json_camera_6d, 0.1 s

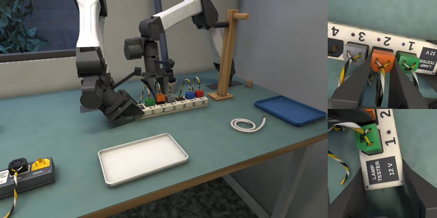R -89 -2 731, 56 61 56, 37 41 -83, 60. L -14 -48 750, 12 96 24, -93 19 -32, 32. Camera 1156, -1 -89 -45
{"right": {"position": [-0.089, -0.002, 0.731], "rotation": [0.738, -0.675, -0.005, 0.373, 0.414, -0.831], "gripper": 0.060}, "left": {"position": [-0.014, -0.048, 0.750], "rotation": [0.356, 0.182, -0.917, -0.927, 0.192, -0.321], "gripper": 0.032}}

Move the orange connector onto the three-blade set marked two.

{"right": {"position": [-0.089, -0.002, 0.731], "rotation": [0.738, -0.675, -0.004, 0.373, 0.413, -0.831], "gripper": 0.050}, "left": {"position": [-0.014, -0.045, 0.752], "rotation": [0.361, 0.170, -0.917, -0.927, 0.175, -0.333], "gripper": 0.021}}
